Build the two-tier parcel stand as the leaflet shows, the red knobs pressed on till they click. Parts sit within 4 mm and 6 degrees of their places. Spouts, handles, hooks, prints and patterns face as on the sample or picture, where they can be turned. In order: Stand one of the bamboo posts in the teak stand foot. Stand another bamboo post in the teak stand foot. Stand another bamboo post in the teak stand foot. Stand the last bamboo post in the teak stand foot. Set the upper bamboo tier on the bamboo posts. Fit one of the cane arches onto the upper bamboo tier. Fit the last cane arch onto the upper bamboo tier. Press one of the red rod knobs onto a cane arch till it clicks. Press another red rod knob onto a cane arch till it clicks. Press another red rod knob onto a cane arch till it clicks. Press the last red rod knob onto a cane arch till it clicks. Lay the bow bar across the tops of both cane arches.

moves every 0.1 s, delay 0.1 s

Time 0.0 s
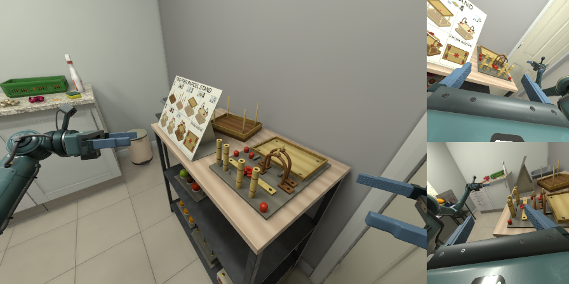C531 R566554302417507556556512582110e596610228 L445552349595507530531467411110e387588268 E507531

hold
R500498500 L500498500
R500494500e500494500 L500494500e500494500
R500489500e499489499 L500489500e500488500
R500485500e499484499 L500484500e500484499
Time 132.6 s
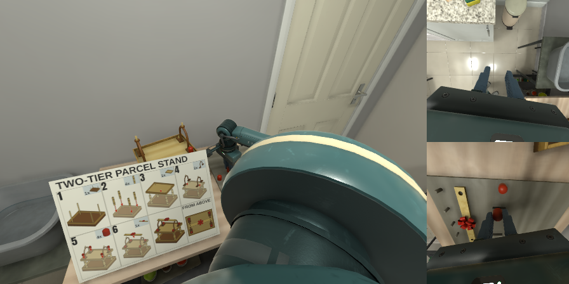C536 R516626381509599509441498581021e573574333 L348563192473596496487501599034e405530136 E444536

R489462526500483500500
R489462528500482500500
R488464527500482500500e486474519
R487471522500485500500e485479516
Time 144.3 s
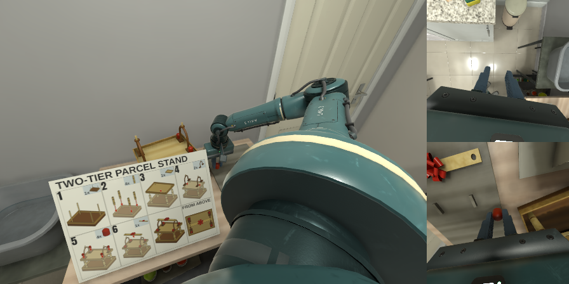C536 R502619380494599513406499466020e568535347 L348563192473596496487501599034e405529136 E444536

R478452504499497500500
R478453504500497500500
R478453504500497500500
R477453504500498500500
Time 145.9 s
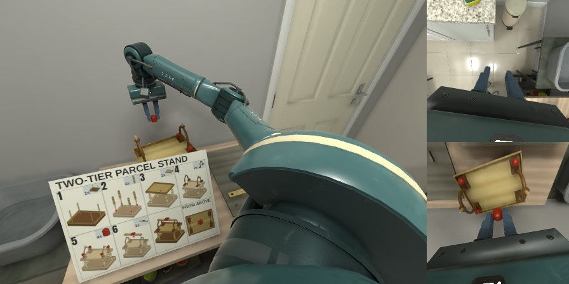C536 R441572389493599511413500451020e509544356 L348563192473596496487501599034e405530136 E444536

R461538506501498501500
R464539506501498501500
R471536505500498501500
R478532504500498501500
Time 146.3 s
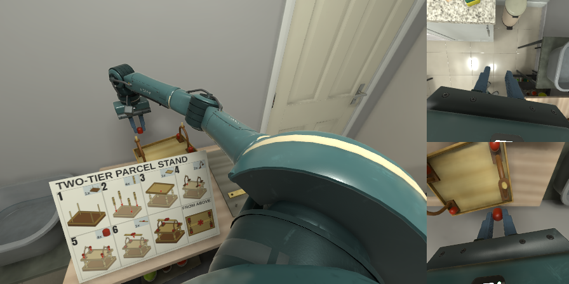C536 R423587392493599511415500447020e491546349 L348563192473596496487501599034e405530136 E444536

R487527502
R494521501
R499513501
hold
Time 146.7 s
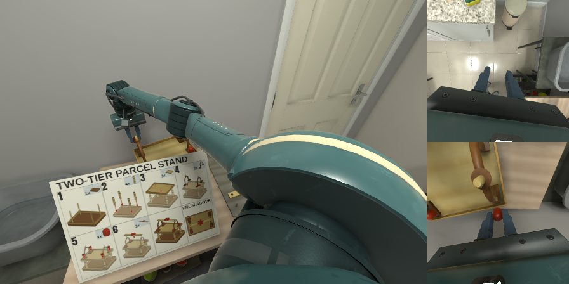C536 R417598393492599511416499446020e482548343 L348563192473596496487501599034e405530136 E444536

hold
hold
hold
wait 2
R502505495
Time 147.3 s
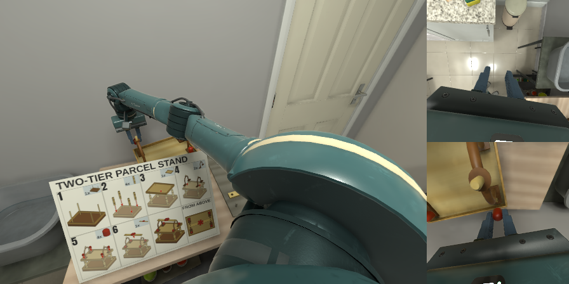C536 R417600393492599511416499446020e482548343 L348563192473596496487501599034e405530136 E444536

R504510491501500500500
R505511492
R503510495
R501509497
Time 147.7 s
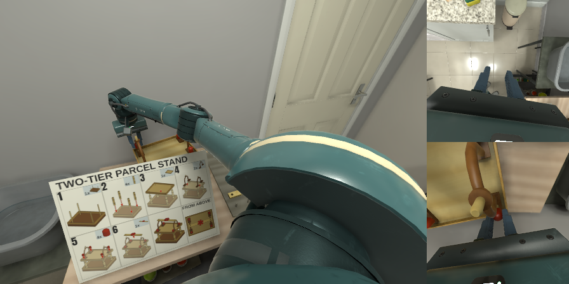C536 R418603390492599512416500446020e487552346 L348563192473596496487501599034e405530136 E444536

R500509499
R500509500
R500510500
R500511500
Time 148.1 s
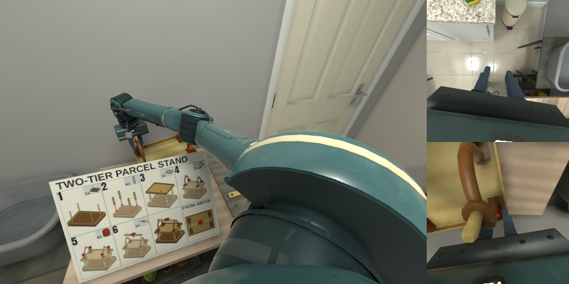C536 R418607390492599512416499446020e488555346 L348563192473596496487501599034e405530136 E444536

R500513500
R500517501
R500521501
R499521501
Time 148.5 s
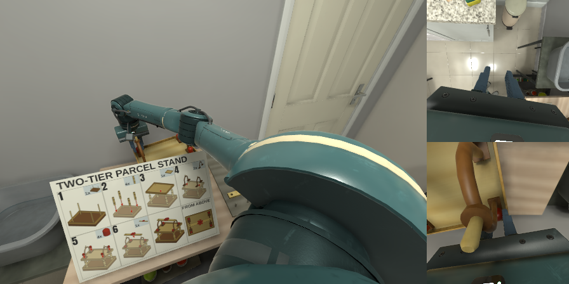C536 R418608391491599512416499446020e487555346 L348563193473596496487500599034e405530137 E444536

hold
hold
R499515500
R500510500
R500504500
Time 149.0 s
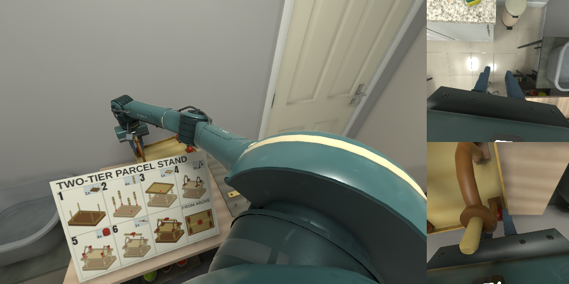C536 R418608391491599513416499446020e487555346 L348563192473596496487500599034e405530137 E444536

R500499500
hold
R499498499
hold
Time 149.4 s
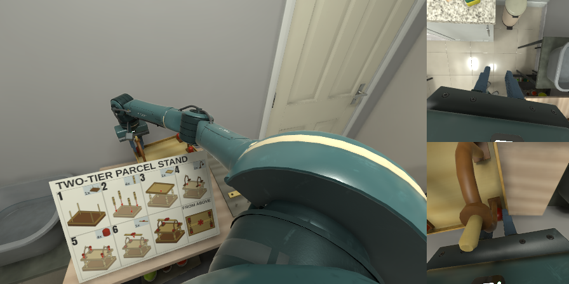C536 R419608390492599512416499446020e488555346 L348563192473596496487501599034e405530136 E444536

hold
R499498500500500500513
hold
hold
R501501500
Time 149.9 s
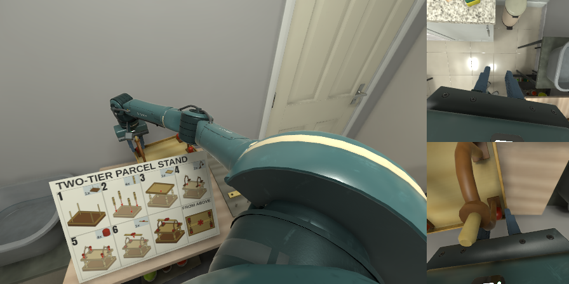C536 R418607390491599512416499446033e488555346 L348563192473596496487501599034e405530136 E444536

R501501500
hold
hold
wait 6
Re501495502
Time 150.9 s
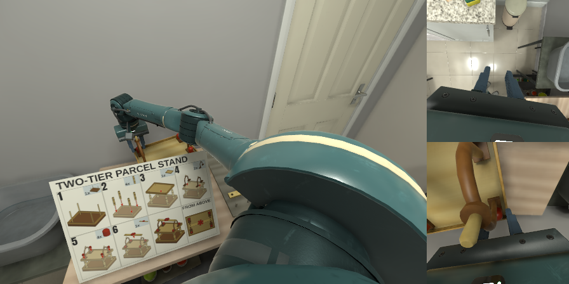C536 R418607390492599512416499446033e488555346 L348563192473596496487501599034e405530136 E444536

R501500501
R501500501e502490503
Re502490502
Re500490502
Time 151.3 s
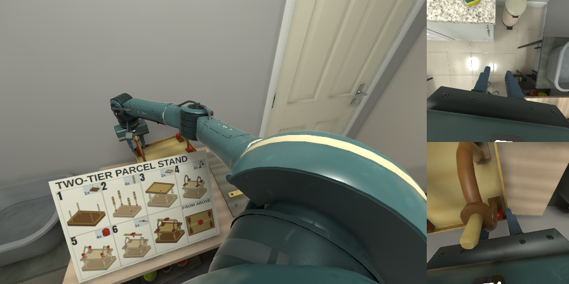C536 R418607390492599512416500446033e488552347 L348563192473596496487501599034e405530136 E444536

hold
hold
hold
R501492499
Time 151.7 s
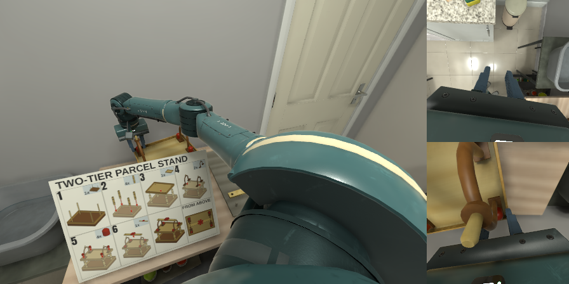C536 R418607390492599512416499446033e489549347 L348563192473596496487501599034e405529136 E444536

R502482498500500500505
R506470500
R511463504499501500500
R517464509498508501500
